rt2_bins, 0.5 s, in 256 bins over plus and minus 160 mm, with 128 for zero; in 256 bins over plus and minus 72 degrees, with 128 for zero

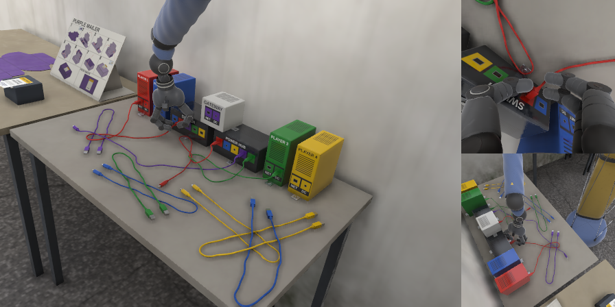R 747 -646 43, 20 -19 -96, 11 98 -17, 17, tips 0 -20 158, 15 20 159, -15 20 160. Base. Camera -518 -732 673, 86 -9 -50, -4 -99 11

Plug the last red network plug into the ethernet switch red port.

0 126 130 128 128 128 128 211 128 128 128 128 129 128 128 127 127 128 128 128
